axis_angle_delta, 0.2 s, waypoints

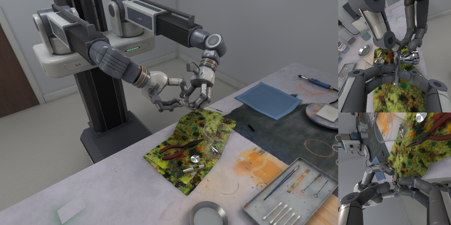R 696 10 133, 27 70 -66, -32 -58 -75, 16, tips 0 -17 130, 12 16 131, -12 16 131. L 718 34 101, 32 -73 -60, -91 -6 -42, 5, tips 0 15 130, 12 -7 131, -12 -7 131. Camera 1149 -351 543, -65 44 -62, 59 81 -3

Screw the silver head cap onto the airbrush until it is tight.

right position: -0.1 -0.2 -0.2; rotation: -0.24 -0.71 0.67 27.1; gripper: 1.5; thumb: 0.0 0.1 0.0; index: 0.0 0.0 0.0; middle: 0.0 0.0 -0.1
left position: 0.0 0.0 0.0; gripper: 0.0; thumb: 0.0 -1.8 -1.1; index: 0.0 1.7 -1.3; middle: 0.0 1.8 -1.4
